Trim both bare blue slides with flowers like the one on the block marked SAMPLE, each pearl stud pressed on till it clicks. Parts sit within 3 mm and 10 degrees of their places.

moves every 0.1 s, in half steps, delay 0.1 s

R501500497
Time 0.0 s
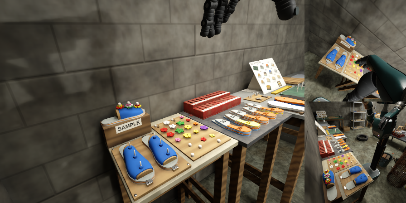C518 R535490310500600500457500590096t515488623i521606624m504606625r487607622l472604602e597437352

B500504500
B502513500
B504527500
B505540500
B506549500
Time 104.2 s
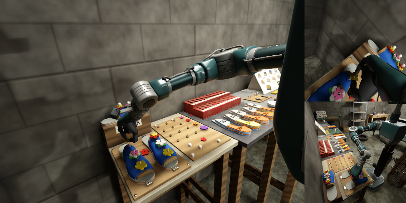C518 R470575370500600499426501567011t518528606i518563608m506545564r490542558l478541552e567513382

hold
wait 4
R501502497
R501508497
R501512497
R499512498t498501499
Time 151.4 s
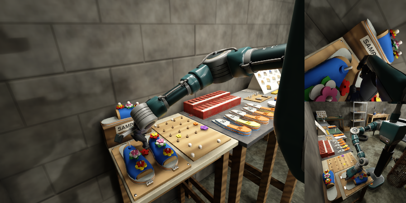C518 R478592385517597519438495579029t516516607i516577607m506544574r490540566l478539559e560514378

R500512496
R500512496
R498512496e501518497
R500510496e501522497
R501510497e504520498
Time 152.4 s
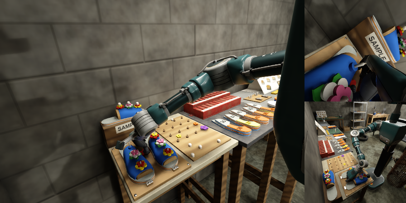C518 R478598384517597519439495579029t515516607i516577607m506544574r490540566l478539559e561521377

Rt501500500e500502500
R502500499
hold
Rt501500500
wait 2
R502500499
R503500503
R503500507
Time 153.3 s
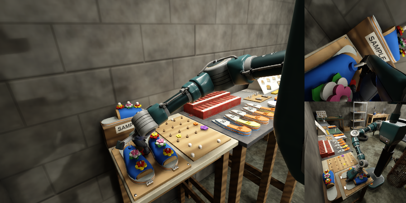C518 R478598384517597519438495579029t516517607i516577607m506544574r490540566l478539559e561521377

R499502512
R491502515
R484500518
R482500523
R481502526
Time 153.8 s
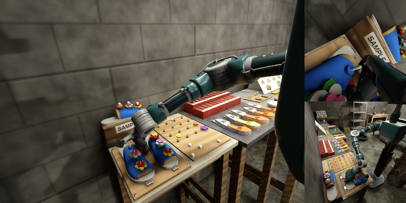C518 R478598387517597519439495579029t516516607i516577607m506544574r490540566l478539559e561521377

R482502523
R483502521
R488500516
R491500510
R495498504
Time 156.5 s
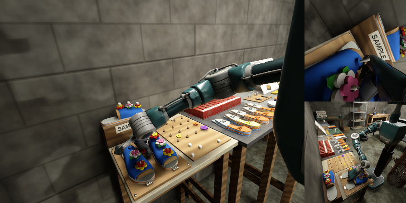C518 R481598381527594521439500579029t516516607i516577607m506544574r490540566l478539559e561528375

R501508497
R501500497t500501500
hold
hold
Ri500499501
hold
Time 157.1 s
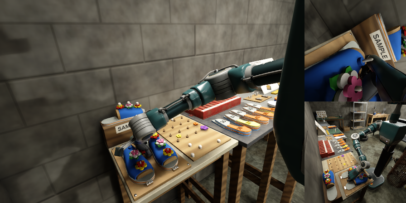C518 R481599381526594521439500579028t516517607i516577608m506544574r490540566l478539559e561529374

hold
Rt500501500i500498500
Rt501508500i501493500
Rt501510500i501491500
Rt500502499i500498499m500500499r500500499
R501500497t500502499i501497499m500500497r500500497l501500497
Rt500502498i501497498
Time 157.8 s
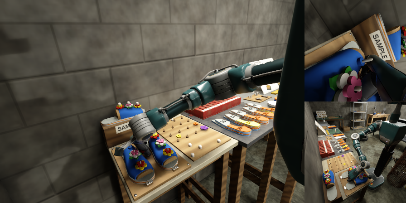C518 R481599381526594521439500579020t517523607i517573608m506544574r490540565l478539559e561529374

Rt500503499m500500497r500500497
Rt500504499i500496499m500500497r500500497l501501498
Rm500500497l501501498
Rt500503500i500497500m500500497r500500497l500500498
Rt500502500i500498500m500500497r500501498l500500498
hold
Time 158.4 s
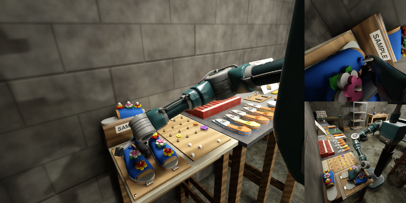C518 R481599381526594521439500579020t517523606i517572607m506544568r490540561l479540555e561529374

Rl500501500
Ri500497499m500500501
R500496500
R500490500
R501484497
R501480497
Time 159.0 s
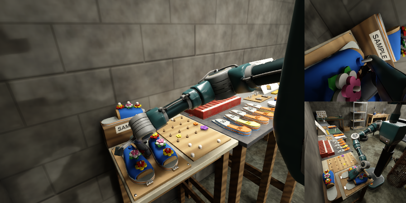C518 R481599382526594521439500579020t517523607i517572607m506544567r490541559l478541554e561529375

R499476498
R500472500
R500468500
R501466497
R499464498
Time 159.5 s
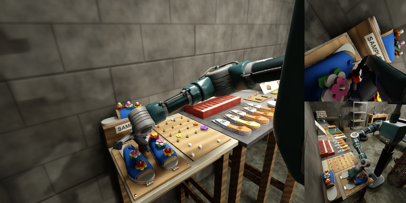C518 R481592382526594521438500579020t517523607i517572607m506544567r490541559l478541554e562526376

R499464498
R499470498
R501476497
R501484497e499488503
Re496488502
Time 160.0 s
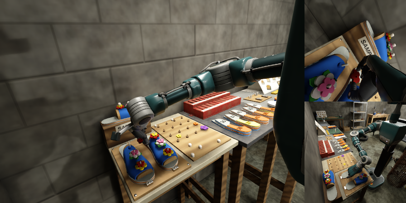C518 R481585382526594521438500579020t517523607i517572607m506544567r490541559l478541554e562522377

hold
hold
R499488498500496500500
R499476498500490500500
R500466496498482501500
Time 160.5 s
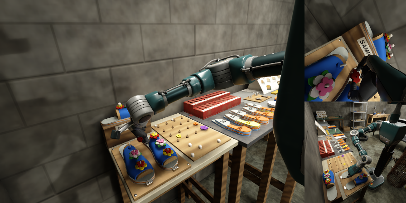C518 R481584381527594521438500579020t517523607i517572607m506544567r490541559l478541554e562520378

R499464494498476501500
R495466489498472501500
R489470485500468500500
R481476478501466502500
R476482471499466503500
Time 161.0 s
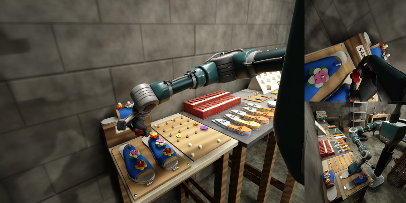C518 R480575380521594526423500563020t517523607i517572607m506544567r490541559l478541554e567515381

R472490466498466501500
R469496465500466500500e492494497
R472502466500466500500e495496498
R476506471498468501500e500500500
R485510480498474501500e503504501
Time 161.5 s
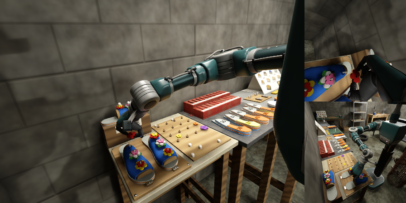C518 R473573373513595530408500540020t517523607i517572607m506544567r490541559l478541554e566514381

R493512488499480503500e505504502
R497510493501488502500
hold
hold
hold
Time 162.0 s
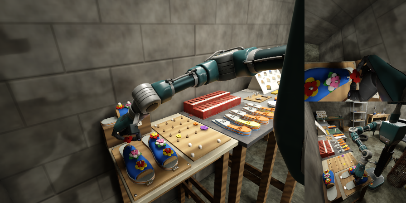C518 R470575370506595532403499522020t517523607i517572607m506544567r490541559l478541554e567514381

R501502497
R501506497
R501510497
R499512498
R499512498
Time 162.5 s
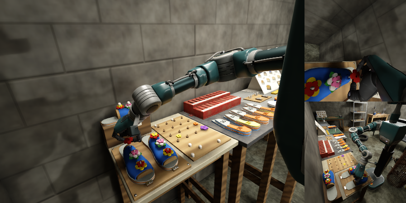C518 R470577370506595531403499523020t517523607i517572607m506544567r490541559l478541554e567515381

R501512497
R501512497
R501512497
R499512498
R499512498
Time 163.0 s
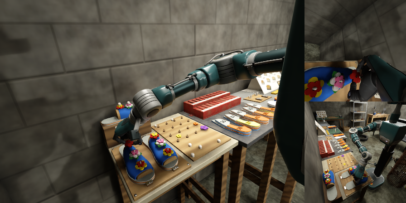C518 R470580370506595531403499523019t517523607i517571607m506544567r490541559l478541554e567517381

R501512497
R501510497
R501508497
hold
hold
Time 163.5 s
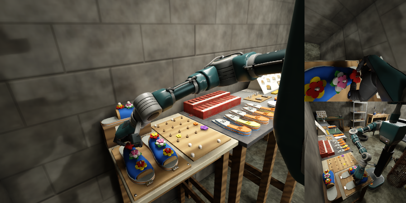C518 R470582370506595531403499523019t517523607i517571607m506544567r490541559l478541554e567519381

hold
Ri500499500
Rt500501500i500499500
Rt500499500i500501500
Rt500498500i500502500
Rt500497500i500503500
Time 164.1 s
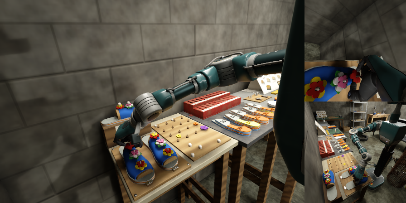C518 R470582370506595531403499523020t516523607i517572607m506544567r490541559l478541554e567519381

Rt499495500i499505500m500500501r500500501l500500501
Rt499495500m500500504r500500503l500499503
Rm500500505r500500504l500499504
Rt500498500m500500505
Rr500500502l501499503
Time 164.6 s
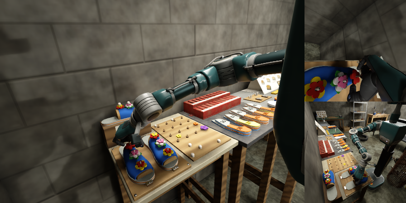C518 R470582370506595531403499523028t516517607i516577607m506544571r490541562l478540556e567519381

Rr500500502l501500501
Rm500500501l501500501
R499498498r500500502l500500501
R499496498r500499501
R499490498
R501486497
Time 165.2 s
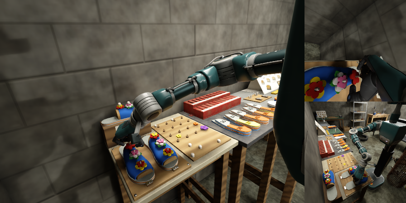C518 R470582370506595531403499523029t516516607i516577607m506544574r490540566l479539560e567519381

R501480497
R499476498
R509468505498502501500
R525462517496508502500
R550470535493516503500t501505499i501495500e552482523
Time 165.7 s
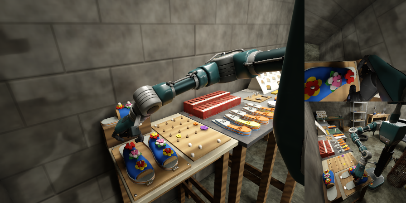C518 R471577370506595531403499523029t516516607i516577607m506544574r490540566l479539560e568516382

R572486549489522505500e573490527
R588502560488526507500t501505500e593502527
R593510562488528507500t500501500m500500499l500500499
R590514561487528506500t500499500m500499500l501500500
R588516560487528506500i500499500m500499500
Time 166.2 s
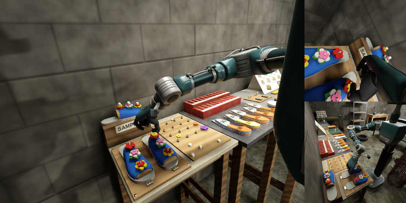C518 R491574384506598520410496544021t517521606i517572607m506544574r490540566l478539559e587515388

R587522558487528506500t500501500i500496499m500500499r500501499l500500499e593510503
R589524559488528507500t500499500i499500500m500501500r500500501l500500501e591508497
R587532558487528506500t500502500i500498500m500500499r500500499l500500499
R584538557487528506500t500501500i500502500m500500501r500500501l500500501
R575546550487528506500i500501500
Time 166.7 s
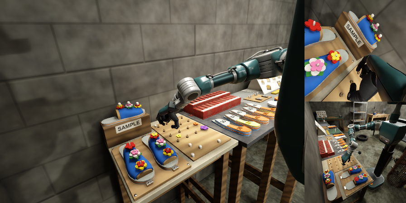C518 R513581399503600507424498564021t516521606i517570607m506544573r490540566l479539559e611518388

R562554541490526507500
R542554525493518505500
R521548513496512502500e510516493
R505532502498506501500
hold
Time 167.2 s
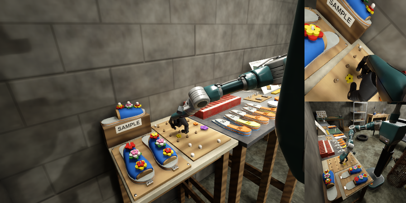C518 R525594407500600499436500577020t516522606i517572607m506543574r490540566l478539560e622524384

R498502496
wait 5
R498498496
hold
hold
hold
R499510498500494500500
R499518498501488502500
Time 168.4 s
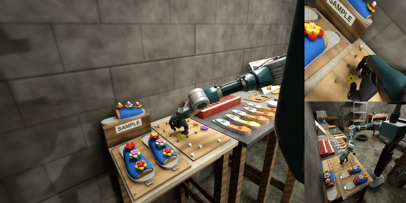C518 R525595407500600499436500577020t516522606i517572607m506543574r490540566l478539560e622525384

R499524498
R499522498
R498516496
R498508496
hold
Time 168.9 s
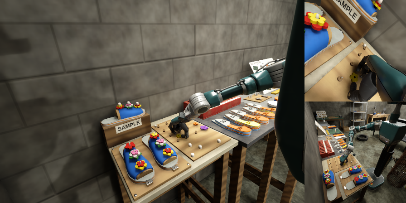C518 R524600407499600500432500573020t516522606i517572607m506543574r490540566l478539560e622527384

hold
Rt500502500i500498500
Rt501508500i501492500
R499500498t501512500i501489500
Ri501489500
Rt500505500i500498500
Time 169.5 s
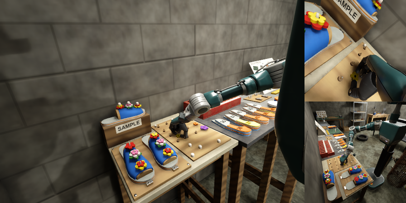C518 R524600407499600500432499573010t517529607i517565608m506543574r490540566l478539560e622527383

Rt500497498i501498498m500500499r500500499l500500499
Rt500498498i501496497m500500497r500500497l501500497
hold
Rt500503499i500496499m500500497r500500497
Rm500500497r500500497l500500497
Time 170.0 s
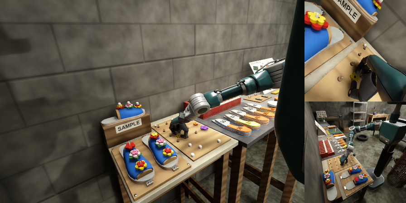C518 R524600407499600500432499573011t517527606i518563607m506543571r490540564l479539557e622527383

Rm500500497
R499496498t500502499m500500497r500500497
R499482498i501495498m500500497r500500497l500501498
R497462497m500500497
R486440489500498500500
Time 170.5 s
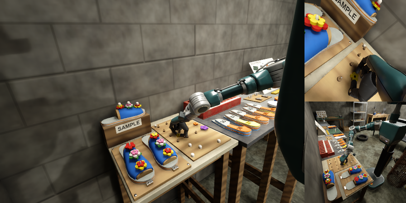C518 R524598407499600500432500573010t518528606i518564608m506544567r490540559l479540554e622527384

R471428478501496497500m500501498r499501499l500501499
R449428464e462468517
R431434454500496500500e442474517
R419446446500496500500r500502499e428484514
R416456443500496500500e422490511
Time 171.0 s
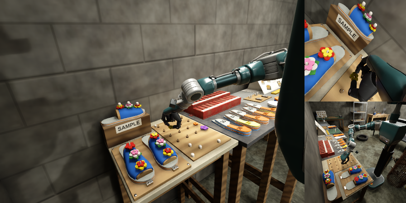C518 R514581400499600500430500571011t518528606i518564608m506545564r490541558l478541553e616520387

R414466439e413494506
R412472440500496500500e413496501
R412478438e404500494
R410482439500496500500e406502489
R409486437500496500500e403498484
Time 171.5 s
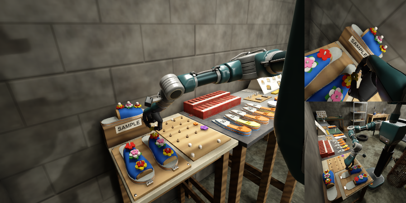C518 R492574385500600499428500569011t518528606i518564608m506545564r490543557l478541553e594518388

R412490438
R418496442502496499500
R430502450
R454514466
R477522482
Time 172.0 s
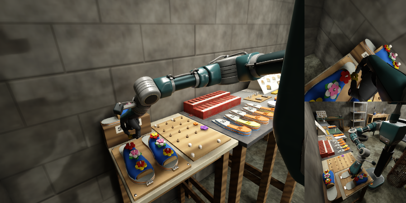C518 R471573371501600500426501567011t518528606i518564608m506545564r490543557l478541553e571519382

R495520493
hold
hold
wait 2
R501502497
R502506499
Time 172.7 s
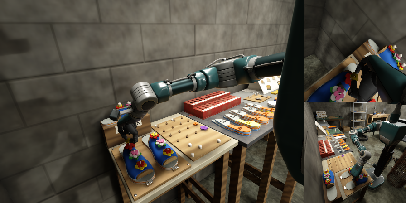C518 R470576370500600500426500567011t518528606i518564608m506545564r490543557l478541553e568521380

R502510499
R502510499
R501512497
R499512498
R499512498
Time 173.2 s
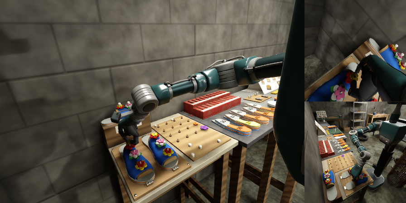C518 R470578370500600500426500567011t518528606i518564608m506545564r490543557l478541553e568523380

R501512497e500500500
R501508497
hold
hold
Rt499501500i500497499
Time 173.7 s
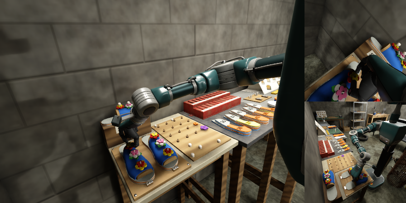C518 R470581370500600500426500567011t518528606i518564608m506545564r490543557l478541553e568523380

R499498498t500501500i500499500
Rt500499500i500501500
Rt500498500i500502500
Rt500497500i500503500
Rt500497500i500505500m500499503r500499502l500500502
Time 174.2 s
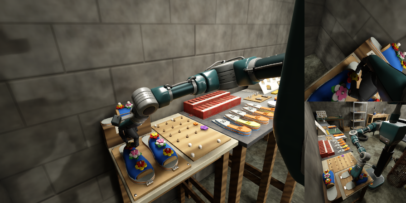C518 R470581370500600500426500567012t517527607i518565608m506545564r490543557l478541553e568523380

Rm500500506r500498504
Rm500500506r500500504l501497503
R501498497m500500506r500500504l501498503
R501496497i499500500m500499504r500501503l500500503
R499492498r500500502l500501503
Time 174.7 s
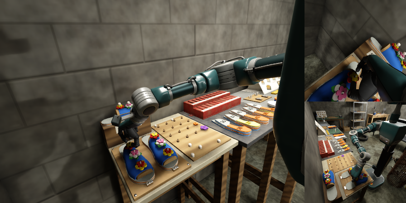C518 R470580370500600500426500567017t518525607i518569608m506544572r490542562l479539556e568523380

R499488498m500500502r500500502l500500502
R499482498
R501478497r500499501
R501478497500492500500t499495500i500505500r500499501l501500501
R500484496500478500500t498492500i499508499
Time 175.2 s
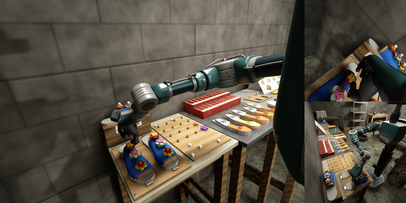C518 R470577370500600500426500567017t518524607i517569608m506544574r490541565l478539559e568521380

R502490495500466500500r500499501
R502494490500462500500
R506496489500460500500
R506498484498460501500e522490510
R506500484498460501500e519488509
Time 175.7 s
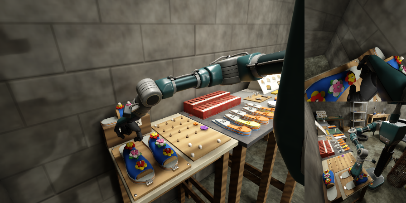C518 R471575369500600500409500542028t516517607i516577607m506544574r490540566l479539560e573519383

R507500482500460500500
R507502482500460500500
R509500481500462500500
R509502481498462501500
R508504479498460501500
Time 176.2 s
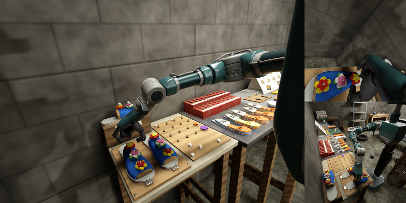C518 R473575365500600500400500508029t516517607i516577607m506544574r490540566l479539560e577517385

R507506482500460500500
R506506484500462500500
R506506484500462500500
R505508487498460501500
R503508488500460500500
